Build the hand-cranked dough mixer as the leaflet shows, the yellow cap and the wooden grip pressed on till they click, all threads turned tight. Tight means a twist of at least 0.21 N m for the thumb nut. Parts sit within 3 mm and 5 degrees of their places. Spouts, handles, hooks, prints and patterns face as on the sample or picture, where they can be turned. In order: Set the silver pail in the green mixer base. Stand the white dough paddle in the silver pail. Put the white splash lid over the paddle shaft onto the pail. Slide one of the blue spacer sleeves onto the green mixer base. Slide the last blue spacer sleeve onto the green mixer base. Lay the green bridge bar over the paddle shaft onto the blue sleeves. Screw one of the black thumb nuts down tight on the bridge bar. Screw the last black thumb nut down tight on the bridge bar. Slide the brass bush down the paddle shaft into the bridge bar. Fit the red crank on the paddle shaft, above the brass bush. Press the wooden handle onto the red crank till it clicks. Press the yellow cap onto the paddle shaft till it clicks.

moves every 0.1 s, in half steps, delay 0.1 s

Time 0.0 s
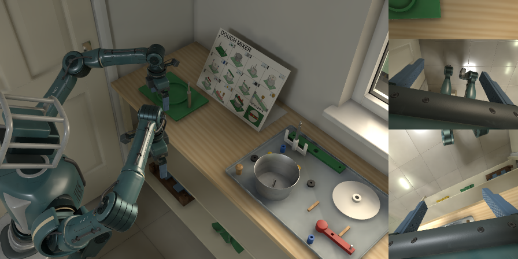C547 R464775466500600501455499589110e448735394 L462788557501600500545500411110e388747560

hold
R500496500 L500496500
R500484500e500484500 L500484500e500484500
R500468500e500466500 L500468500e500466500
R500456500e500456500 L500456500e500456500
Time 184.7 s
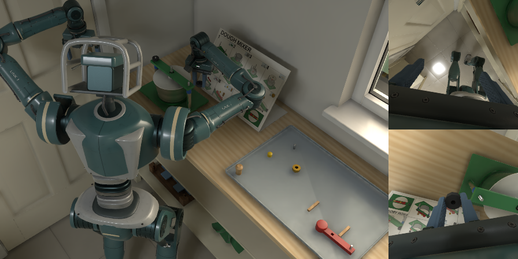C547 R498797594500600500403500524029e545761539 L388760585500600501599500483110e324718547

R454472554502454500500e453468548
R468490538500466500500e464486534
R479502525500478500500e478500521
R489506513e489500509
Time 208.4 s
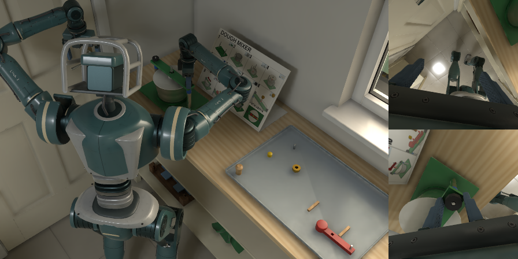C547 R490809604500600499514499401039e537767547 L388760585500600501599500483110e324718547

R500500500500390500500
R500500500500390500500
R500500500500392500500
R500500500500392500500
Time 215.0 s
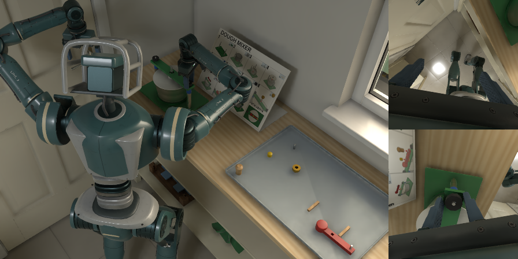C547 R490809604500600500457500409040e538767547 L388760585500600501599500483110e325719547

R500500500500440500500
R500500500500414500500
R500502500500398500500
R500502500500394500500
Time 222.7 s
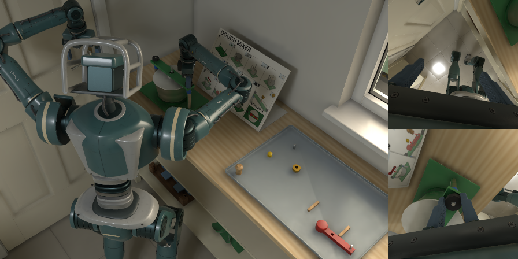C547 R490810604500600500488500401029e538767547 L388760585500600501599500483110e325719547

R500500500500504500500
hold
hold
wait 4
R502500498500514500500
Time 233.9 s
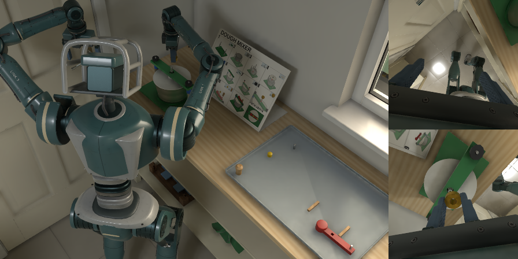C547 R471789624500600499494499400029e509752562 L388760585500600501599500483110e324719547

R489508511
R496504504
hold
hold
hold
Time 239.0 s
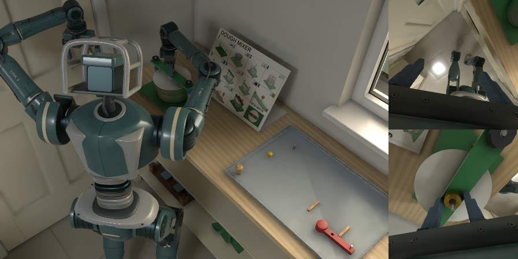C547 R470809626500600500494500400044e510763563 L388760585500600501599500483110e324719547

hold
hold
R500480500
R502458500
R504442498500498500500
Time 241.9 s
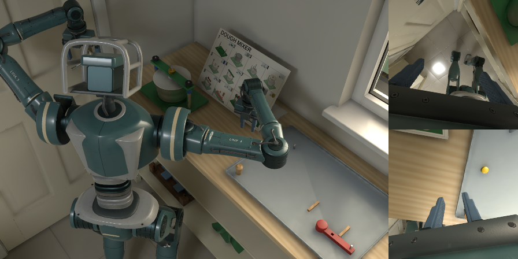C547 R552815537500600500591500458035e558764463 L388760585501600501599500483110e324719547

R568518414500468500500
R566518412498468498500
R564518412498468498500
R564518412500468500500
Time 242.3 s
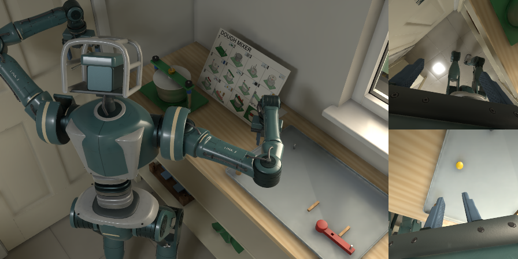C547 R567819519500600500598500480035e550763446 L388760585501600501599500483110e324718547

R562518410500468500500e457500445
R562518408498468498500e460504452
R560518410498468498500
R562518410500468500500
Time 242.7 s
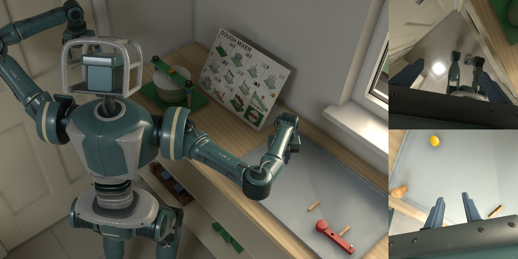C547 R580823500500600500600500503035e542763436 L388760585501600501599500483110e324718547

R560518408500468500500
R560518408498468500500e477506478
R558518409498468498500e484510486
R558518409498468498500e491510491
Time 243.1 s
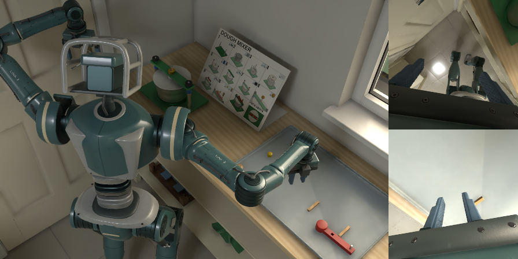C547 R593827481500600500597500526035e537764431 L388760585501600501599500483110e324719547

R555518405498468500500
R556518407500468500500
R554518407500468500500
R554518409498470498500e511516511
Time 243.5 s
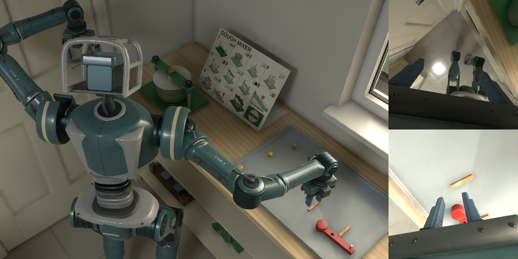C547 R606831461500600500588500547035e537765431 L388760585501600501599500483110e324718547

R552518411498470498500e518520516
R545518420498472500500
R539518435498478500500
R527520457500484500500
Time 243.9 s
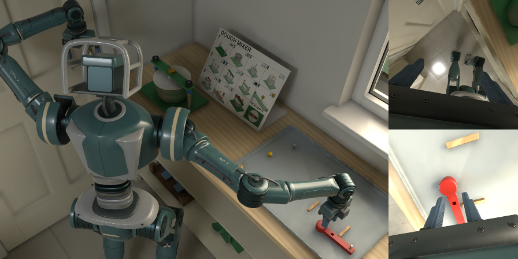C547 R616835443500600500577500563035e542769436 L388760585501600501599500483110e324719547

R517522472500490500500
R509514487
R504504498498498498500
hold
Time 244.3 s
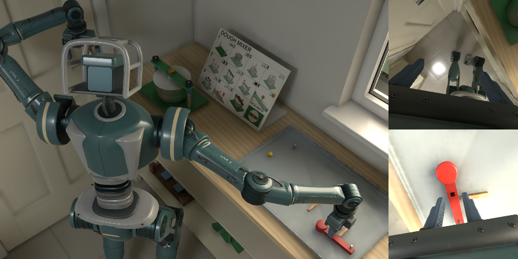C547 R618838440500600500574500567035e544771438 L388760585501600501599500483110e324719547

hold
R498508502500502500495
R494514503502504500500
R496512502
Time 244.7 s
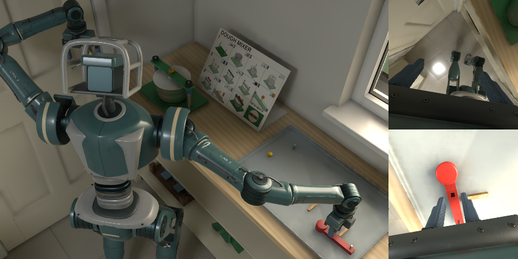C547 R617840440500600500575500566030e543772438 L388760585500600501599500483110e324719547

R498504500
hold
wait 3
R500502500
R500508500
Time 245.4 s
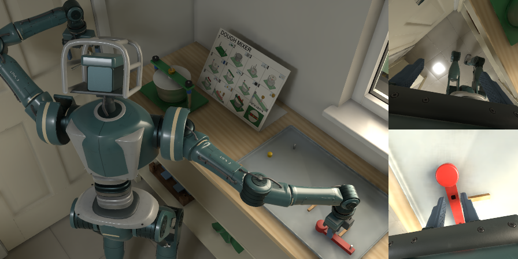C547 R617840440500600500575499566030e543772437 L388760585500600501599500483110e324719547

R500510500498500502500
R502512500
R502512500
R500512500
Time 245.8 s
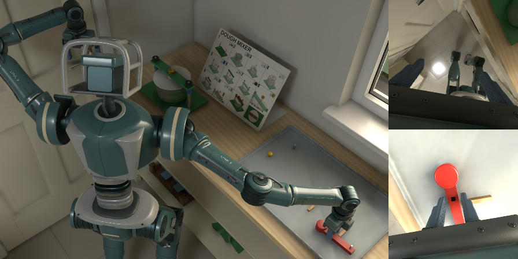C547 R617843440499600500575501566030e544773439 L388760585500600501599500483110e324719547

R500512500
R500512500
R500508500
hold
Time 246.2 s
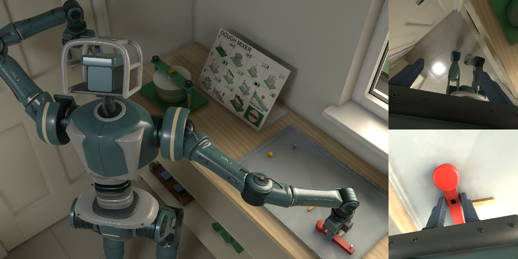C547 R617845440499600500575501566030e544774439 L388760585500600501599500483110e324719547

hold
R500500500500498500470
hold
R500502500500500500500
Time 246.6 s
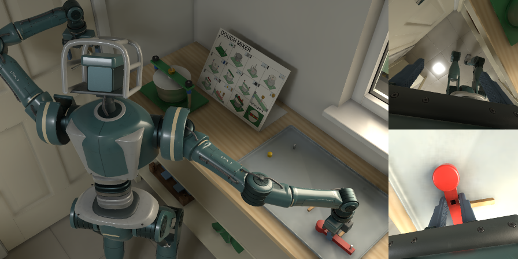C547 R617845440499600500575501566022e544774439 L388760585500600501599500483110e324719547

hold
hold
hold
R497482506
R492464517
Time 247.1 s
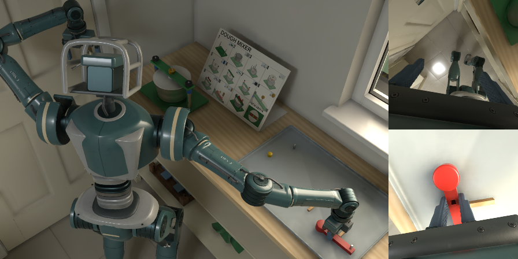C547 R617845440500600500575501566022e544774439 L388760585500600501599500483110e324719547

R480458539e477482476
R469462560
R461470579
R454476592
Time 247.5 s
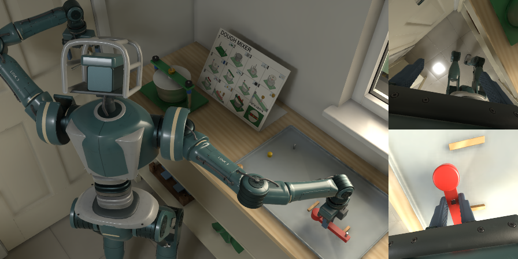C547 R612837450500600499575501566022e540770435 L388760585500600501599500483110e324719547

R453478594
R451478594e493492493
R451478594502500500500
R451478594
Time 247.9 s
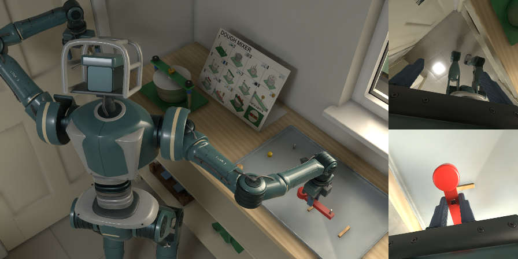C547 R600832472500600499575501566022e538766432 L388760585500600501599500483110e325719547

R449478595
R446478593502500502500e514496513
R444478591e518500518
R444476591e520502520
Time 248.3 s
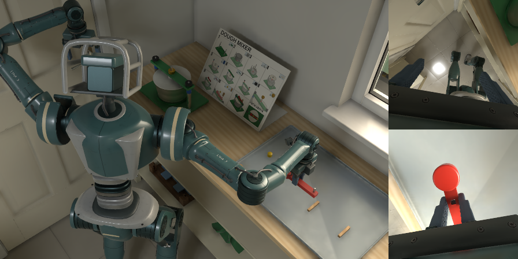C547 R588827492500600500575500566022e541764435 L389760585500600501599500483110e325719547

R444478589e525502525
R444478589
R442478589
R440478590
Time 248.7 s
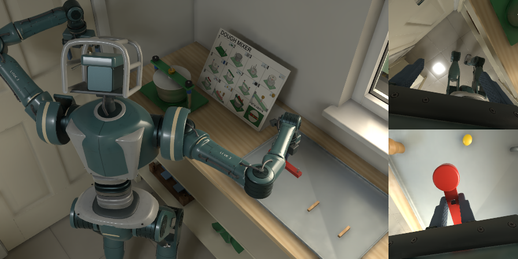C547 R578823508500600499575501566022e545764439 L389760585500600501599500483110e324719547

R440478588
R437478586e539510558
R435476586
R435476584
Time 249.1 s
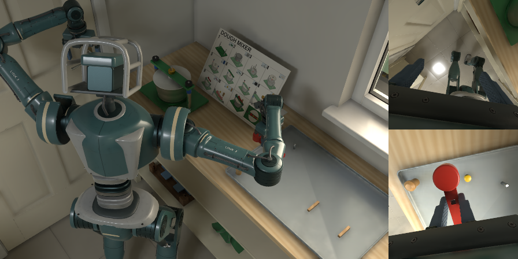C547 R562817529500600499575501566022e555765455 L389760585500600501599500483110e324718547

R435478582
R433478582
R433478584502500502500
R433478582
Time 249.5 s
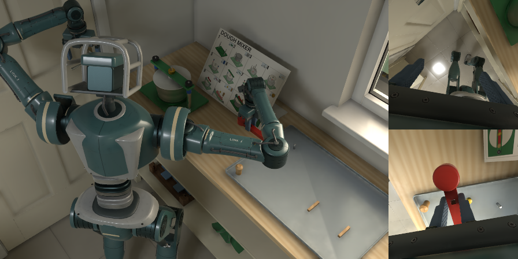C547 R548813547500600499575501566022e562765474 L388760585500600501599500483110e324718547

R433478580
R429478579
R429476579
R426476577
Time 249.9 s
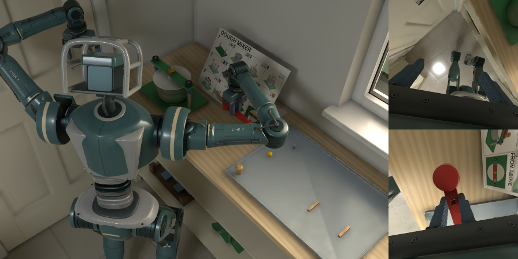C547 R533808564500600499575501566022e563765496 L388760585500600501599500483110e324718547

R426478575
R426478575e474486602
R426478575
R426476575
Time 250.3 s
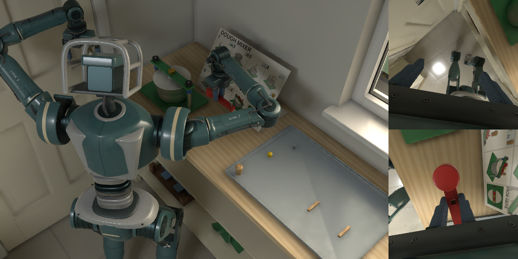C547 R517803580500600499575501566022e557763518 L388761585500600501599500483110e325719547

R424478573
R424480573
R422480572
R422480572
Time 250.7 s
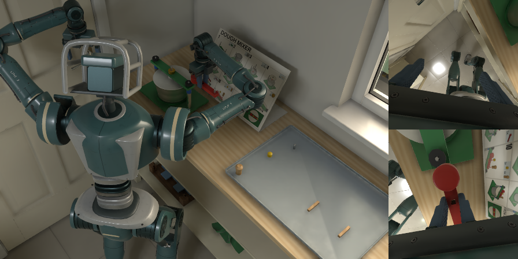C547 R500799595500600499575501566022e546761538 L388760585500600501599500483110e325719547

R422482570
R419484568
R419488568
R421490566
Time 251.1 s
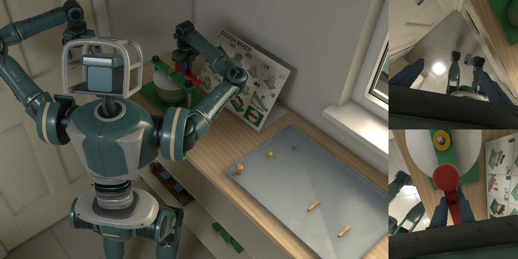C547 R482796610500600499575501566022e529758553 L388760585500600501599500483110e325719547

R428494559
R441500547
R462508533
R476514521
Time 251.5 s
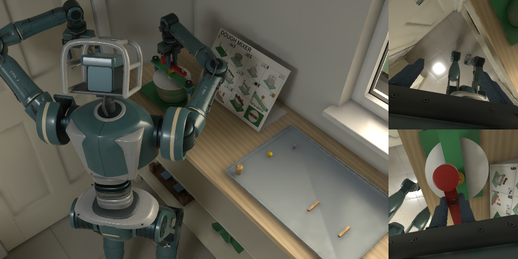C547 R469796620500600499575501566022e513757561 L388760585500600501599500483110e325719547

R489512509
R496504502
hold
hold
hold
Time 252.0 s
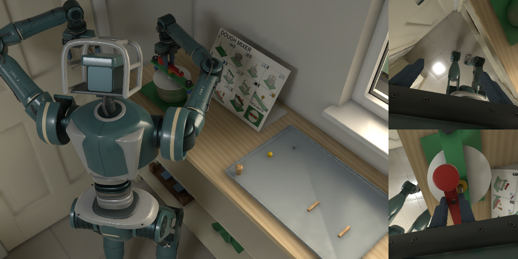C547 R468797621500600500575500566022e512757562 L388760585500600501599500483110e325719547

hold
R502500504
R505500507
R505500509498500500500
R503500510
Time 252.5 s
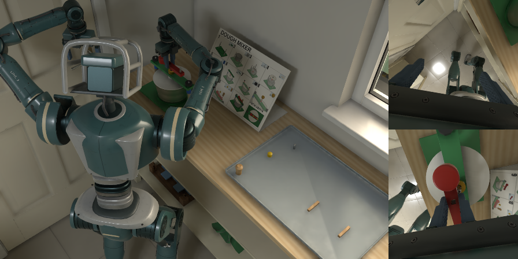C547 R469798622500600499575501566022e511757562 L388760585500600501599500483110e325719547

R503500510
R505500509
R505502509
R505504509500498500500
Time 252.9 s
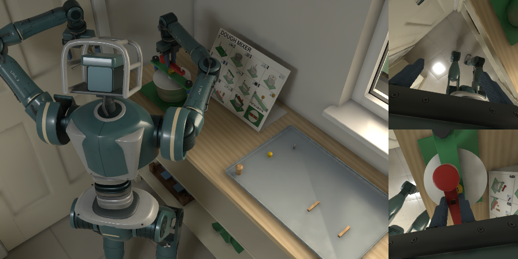C547 R469798625499600499575501566022e509757563 L388760585500600501599500483110e324719547

R503506508
R502508504
R500510500
R500510500
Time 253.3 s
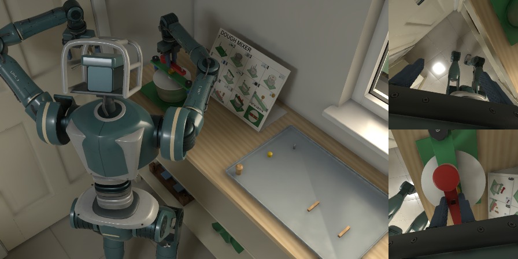C547 R470800626499600499574501567022e508758563 L388760585500600501599500483110e324719547

R500510500
R500510500
R500510500
R500510500
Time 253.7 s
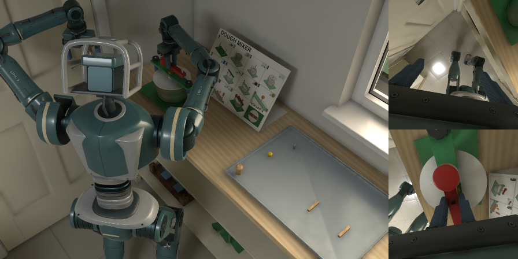C547 R470802626499600499574501567022e509759563 L388760585500600501599500483110e325719547

R500508500500502500500
R500508500
R500510500
R500510498500502500500
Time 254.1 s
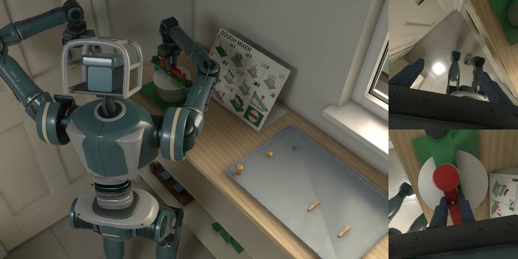C547 R470805626500600499575501566022e509761563 L388760585500600501599500483110e325719547

R500510498
R500510500
R500512500
R500500500
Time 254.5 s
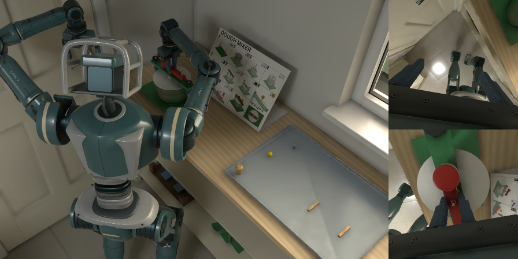C547 R470806626500600499575501566022e509761563 L388760585501600501599500483110e325719547

hold
hold
hold
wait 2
R500500500500500500512
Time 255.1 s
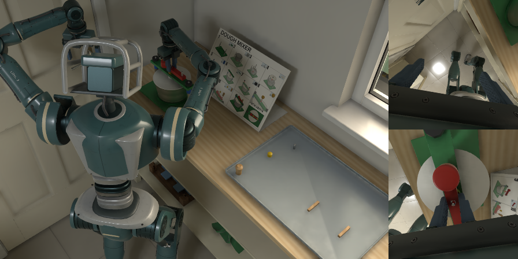C547 R470806626500600499575501566022e509761563 L388760585501600501599500483110e324719547

hold
hold
hold
hold
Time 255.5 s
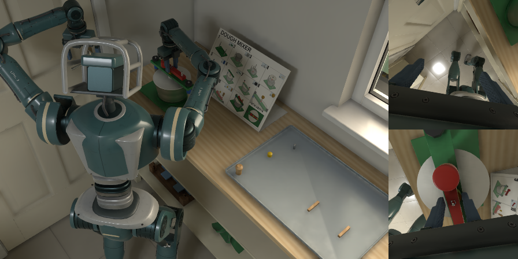C547 R470806626500600499575501566034e509761563 L388760585500600501599500483110e325719547

hold
R500480500
R502460498
R511450487
R523454473
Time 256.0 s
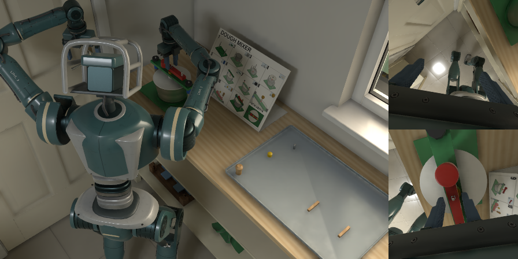C547 R470799624500600499575501566034e510758562 L388760585501600501599500483110e325719547

R541464455
R553476437
R558490429
R558500427500500500512e584490444
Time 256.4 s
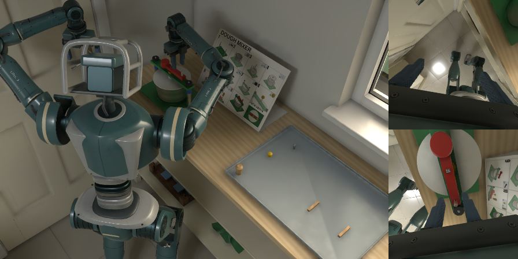C547 R481793613500600499575501566034e526757555 L388760585501600501599500483110e324719547

R559514423e583492436
R563524418
R563530418
R561532418
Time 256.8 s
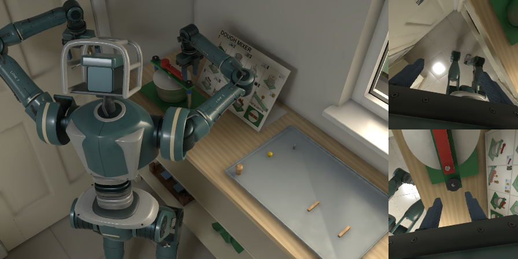C547 R494798596500600500575500566046e543757541 L388760585501600501599500483110e324719547

R561530418
R561530418
R561530418
R561530416
